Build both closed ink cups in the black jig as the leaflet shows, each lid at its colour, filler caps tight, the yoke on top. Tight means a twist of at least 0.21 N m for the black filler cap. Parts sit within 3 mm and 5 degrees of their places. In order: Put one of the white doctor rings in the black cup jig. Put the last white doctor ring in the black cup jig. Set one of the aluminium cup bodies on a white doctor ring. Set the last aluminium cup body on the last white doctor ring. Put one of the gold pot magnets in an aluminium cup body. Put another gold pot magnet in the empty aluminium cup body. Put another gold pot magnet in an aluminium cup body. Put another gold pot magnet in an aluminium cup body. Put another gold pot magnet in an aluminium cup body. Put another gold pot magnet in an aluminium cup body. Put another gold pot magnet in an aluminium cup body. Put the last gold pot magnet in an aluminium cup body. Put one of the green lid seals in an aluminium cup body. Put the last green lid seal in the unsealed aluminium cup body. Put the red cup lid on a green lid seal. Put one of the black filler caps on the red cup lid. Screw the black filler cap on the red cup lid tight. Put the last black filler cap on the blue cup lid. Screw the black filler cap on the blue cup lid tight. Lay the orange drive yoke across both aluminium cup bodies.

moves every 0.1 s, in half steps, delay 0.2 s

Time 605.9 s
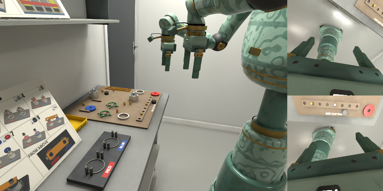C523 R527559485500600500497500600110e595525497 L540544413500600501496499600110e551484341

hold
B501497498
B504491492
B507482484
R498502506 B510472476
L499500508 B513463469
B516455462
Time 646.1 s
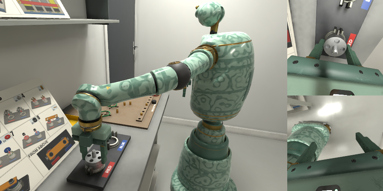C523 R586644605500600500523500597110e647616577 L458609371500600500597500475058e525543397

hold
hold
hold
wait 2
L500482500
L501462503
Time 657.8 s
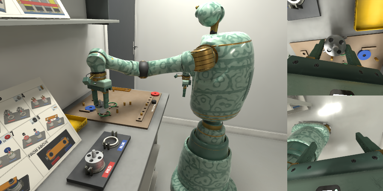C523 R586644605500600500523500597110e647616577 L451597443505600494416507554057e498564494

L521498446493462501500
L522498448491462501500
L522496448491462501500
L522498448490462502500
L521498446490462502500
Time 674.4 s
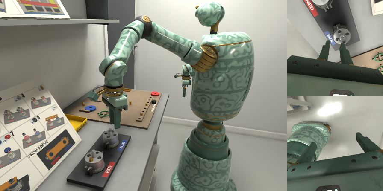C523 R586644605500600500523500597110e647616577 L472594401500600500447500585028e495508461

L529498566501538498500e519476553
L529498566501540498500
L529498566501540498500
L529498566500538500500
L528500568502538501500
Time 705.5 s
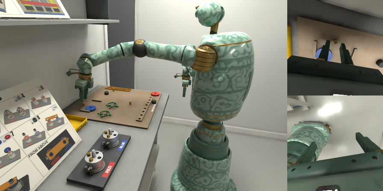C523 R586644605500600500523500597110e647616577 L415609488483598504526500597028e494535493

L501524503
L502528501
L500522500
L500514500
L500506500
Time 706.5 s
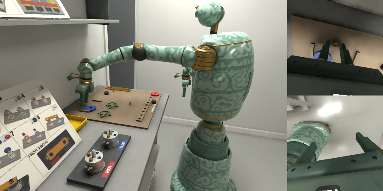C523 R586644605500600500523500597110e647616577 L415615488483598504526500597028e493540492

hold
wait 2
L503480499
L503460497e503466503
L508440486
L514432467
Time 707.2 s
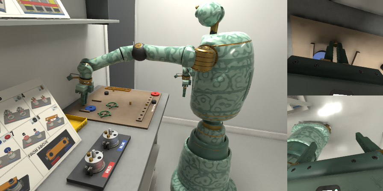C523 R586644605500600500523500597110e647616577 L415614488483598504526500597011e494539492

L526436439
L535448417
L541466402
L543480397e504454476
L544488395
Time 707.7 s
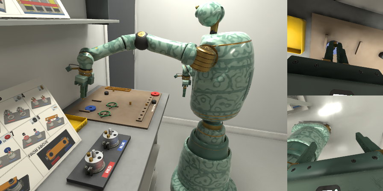C523 R586644605500600500523500597110e647616577 L420599477483598505526500597011e496524493

L545492393
L544496395
L544496395
L544496395
L544494395e493484440
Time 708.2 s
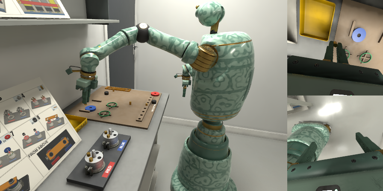C523 R586644605500600500523500597110e647616576 L431596450483598505526500597011e496516485

L543494397e495482435
Re502498505 L543494397501500498500e496490433
L544494395e495496429
L544498395
L542496396
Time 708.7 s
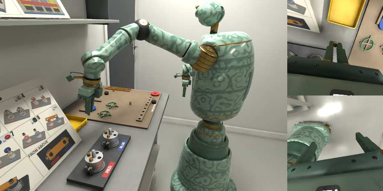C523 R586643605500600500524500597110e647616577 L441594423483598505526499597011e494511470

L543494397
L544494395
L544496395
L543496397
L542500400e520514415
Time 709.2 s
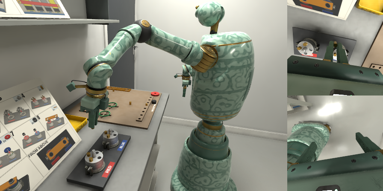C523 R586644605500600500523500597110e647616577 L452593396484599506526499597011e495512451

L537512412
L530526428
L515534459
L505534487
L500524500
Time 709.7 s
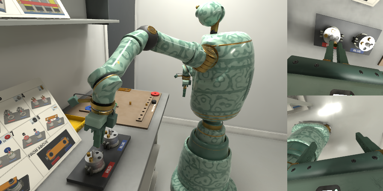C523 R586643605500600500523500597110e647616577 L462595372484598506526499597011e499518431

L501514503
hold
L500502500
hold
hold
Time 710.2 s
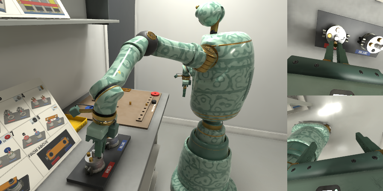C523 R586644605500600500523500597110e647616577 L463601370483598505526499597011e499521429

L501500498
hold
L503502499
L502504501
L500508500
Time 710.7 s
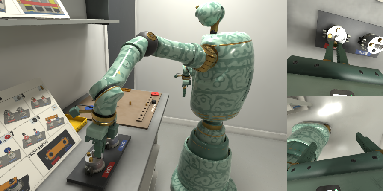C523 R586644605500600500523500597110e647616577 L463602370483598505526499597011e499522429

L500510500
L500512500
L500512500
L500508500
L500504500
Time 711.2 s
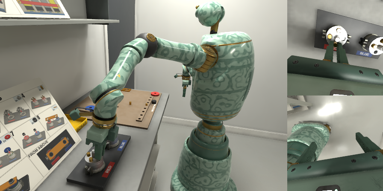C523 R586644605500600500523500597110e647616577 L463604370483598505526499597011e499523428

hold
hold
L500502500500500500512
hold
hold
hold
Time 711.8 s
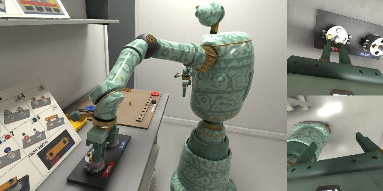C523 R586644605500600500523500597110e647616577 L463605370483598505526500597023e499524428

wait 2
L502482501
L501464503
L498448521
L492446544501500498505
L483460575e487456566
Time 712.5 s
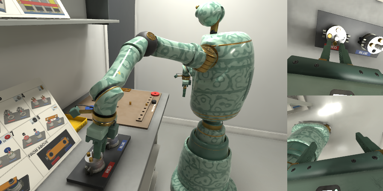C523 R586644605500600500523500597110e647616577 L463601370483598505526500597023e499522429

L479478597500500496500e484462584
L478492608e485470593
L479496611498500495500e487478592
L479498611
L478500610500500496500
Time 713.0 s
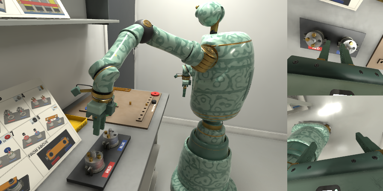C523 R586644605500600500523500597110e647616577 L458593392485599504526500597028e496512447

L478500610
L478500610500500496500
L478498608500500496500
L478498610
L478498608502500496500
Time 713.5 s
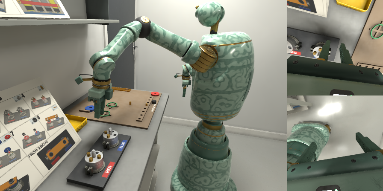C523 R586644605500600500523500597110e647616577 L453594421489599503525500597028e496509471

L478498608500500496500e520498565
L478498608500502496500
L478498610
L478498610502500496500
L478498608500500496500
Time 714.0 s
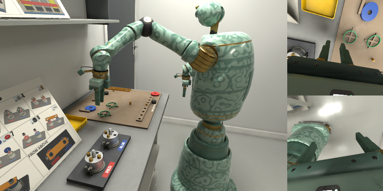C523 R586644605500600500523500597110e647616578 L447593449492600502526500597028e500509490

L478498608
L478500610501500498500
L478500610502500496500
L478498608500500496500e510514524
L478500608
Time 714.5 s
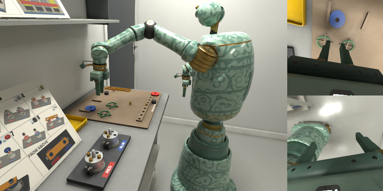C523 R586644605500600500523500597110e647616578 L441593478495600501525500597028e506513504

L478502608501500498500
L479512606501500498500
L480522600500500496500
L483536582
L489544558
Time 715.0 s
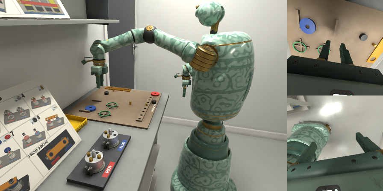C523 R586644605500600500523500597110e647616577 L436595506498600500526500597028e507519510

L494542530
L498532510
L500518500500500500500
hold
hold
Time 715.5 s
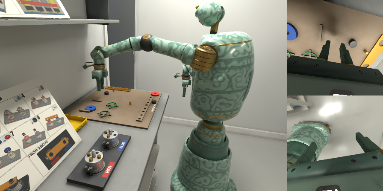C523 R586644605500600500523500597110e647616577 L434605517500600500525500597028e504530509

hold
L498498499
Le502522510
Le508534516
Le509540519
Le507540514
Le504544510
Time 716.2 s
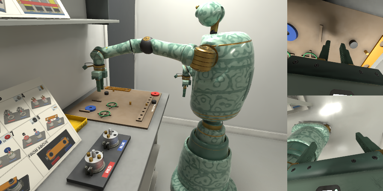C523 R586644605500600500523500597110e647616577 L434605516500600500525500597028e504535511

L500498500e504542506
Le504542502
L502498501e503542499
Le500542496
Le499542491
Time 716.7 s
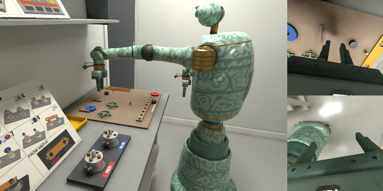C523 R586644605500600500523500597110e647616577 L434605516500600500525500597028e506545513

L499500502e497540488
L500500500502502501500e495538487
Le495536485
Le493532482
L500500500e490532476
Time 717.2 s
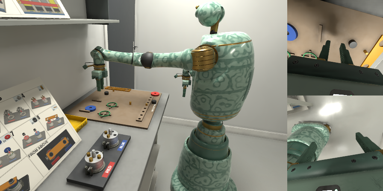C523 R586644605500600500523500597110e647616577 L434605517500600500526500597028e506556511

Le491530475
Le491526475
L502500501
L502500501
hold
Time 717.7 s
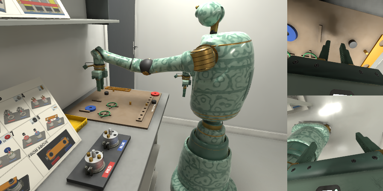C523 R586644605500600500523500597110e647616577 L434605516500600500526500597028e504563506

hold
L508488516
L518480536
L532480563
L539490582e526496537
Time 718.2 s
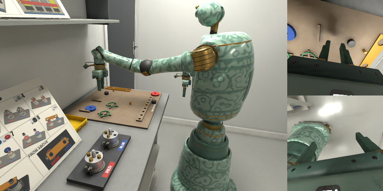C523 R586644605500600500523500597110e647616577 L435604519500600500526500597028e504564506

L545498595
L545504595
L541514582
L532524563
L517530533
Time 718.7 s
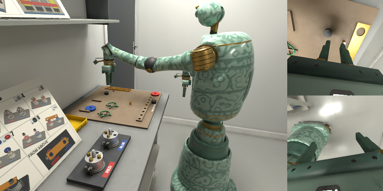C523 R586644605500600500523500597110e647616577 L445602541500600500526500597028e511562515

L506526511
L500516500
hold
hold
hold
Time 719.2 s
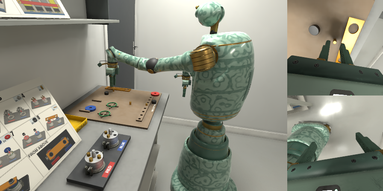C523 R586644605500600500523500597110e647616577 L448608547500600500526500597028e514564517

hold
L496494500502500501500
L490486502503498503500e490500492
L482476506506498507500e487500486
L479470509507498509500e484500482
L476466511508498512500e481498479
L479468513508500512500e477502477
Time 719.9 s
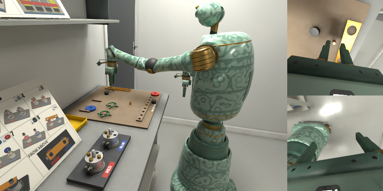C523 R586644605500600500523500597110e647616577 L446606547497600502525498597028e512563515

L484470513507500509500e477500473
L493478512504502506500e475500468
L500488511504502502500e475500466
L508502506501504498500e475502466
L513514499498504495500e478504465
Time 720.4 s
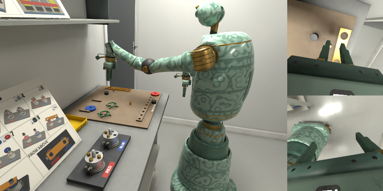C523 R586644605500600500523500597110e647616577 L441598551488599507525496597028e506563509

L518524493495502491500e480504465
L523530486494500489500e483504469
L523530481494500489500e484504471
L521528481494500489500e489502476
L516524483494498489500e492500484
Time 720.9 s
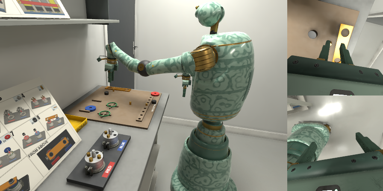C523 R586644605500600500523500597110e647616577 L444601551492600505526497596028e501564501

L511516489e493498491
Le498500495
L503500497
hold
hold
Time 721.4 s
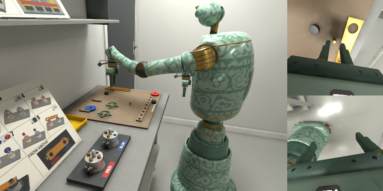C523 R586644605500600500523500597110e647616577 L448607547499600500525500597028e499564496

L500498500
Le494492498
Le486484487
Le482478481
Le482474481
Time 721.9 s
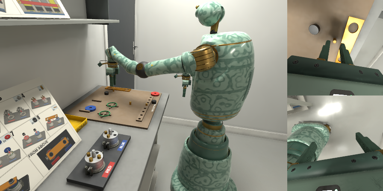C523 R586644605500600500523500597110e647616577 L448607547500600500526500597028e499564496

L501498498501500498500e483470484
L501500498e485466485
Le488466488
L501498498500500500500e489466489
Le490468492
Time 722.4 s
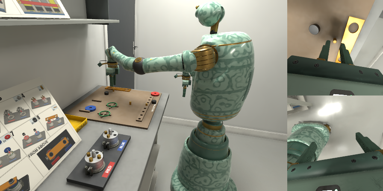C523 R586644605500600500523500597110e647616577 L448607547500600500526500597028e495557491

Le492466494
Le494466498
Le496464500
L501498498e497466503
Le498464504
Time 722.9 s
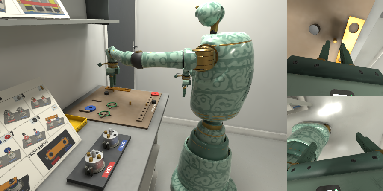C523 R586644605500600500523500597110e647616577 L448607547500600500526500597028e493549489

hold
hold
hold
L503516499e501502503
L505532498501500498500
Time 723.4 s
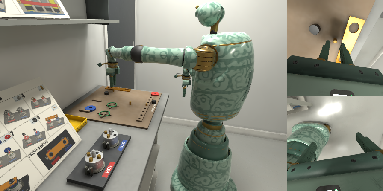C523 R586644605500600500523500597110e647616577 L448607547500600500526500597028e493542490

L505536498
L503528499
L502516501
hold
hold
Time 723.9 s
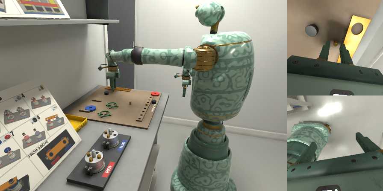C523 R586644605500600500523500597110e647616577 L449614547501600500526500597028e493545490

hold
L498500499500500500472
hold
hold
hold
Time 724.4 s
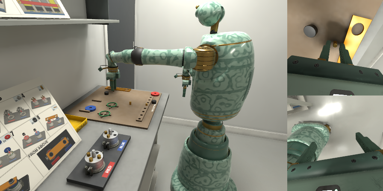C523 R586644605500600500523500597110e647616577 L449615547501600500526500597026e493546491

hold
hold
L503480499
L502460494
L504438480
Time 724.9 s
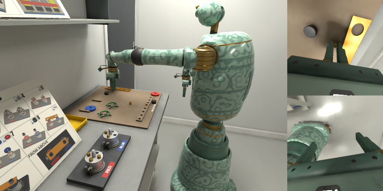C523 R586644605500600500523500597110e647616577 L449615547501600500526500597010e493546491

L508428460
L512432431
L515446407e485452392
L518462390
L519476387
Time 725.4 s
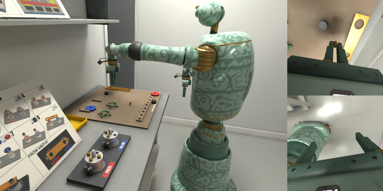C523 R586644605500600500523500597110e647616577 L450600539500600501526500597010e490536478

L520486385
L520490385
L521492383
L521492383
L521492383499500497500
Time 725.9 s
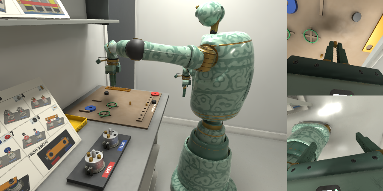C523 R586644605500600500523500597110e647616577 L454594511499600501526499597011e491530447

L520492385
L518492384
L519492382
L521494383499500497500
L520494385
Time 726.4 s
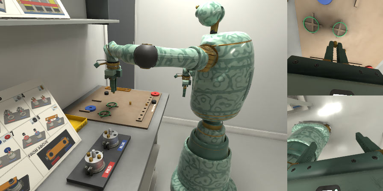C523 R586644605500600500523500597110e647616577 L459592481500600501526499597011e501533421

L518494384
L518492384
L518492384
L518492384
L518492384
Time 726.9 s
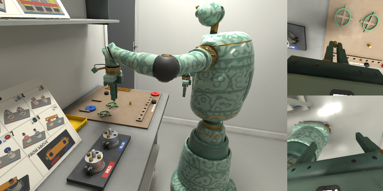C523 R586644605500600500523500597110e647616577 L464590451500600501526499597011e518539402

L518492384e560532471
L518494384e554532475
L518494386e547530481
L517498392
L515506407
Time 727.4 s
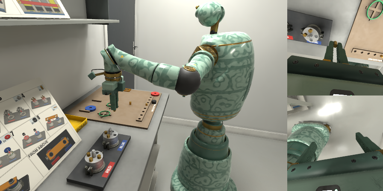C523 R586644605500600500523500597110e647616577 L468588421500600501526499597011e534546393

L509518437
L506526466
L503522488
L502514496
hold
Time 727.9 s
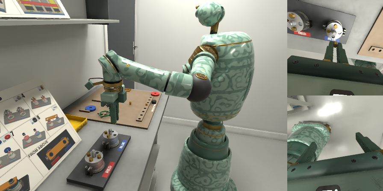C523 R586644605500600500523500597110e647616577 L471591402501600500526500597011e541551390

L500502500
hold
hold
L501516498
L500532496
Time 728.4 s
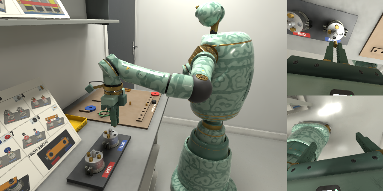C523 R586644605500600500523500597110e647616577 L471593401501600500526500597011e542551390

L500536496e504518502
L501530498e502512501
L502518501e502510501
Le500502500
hold
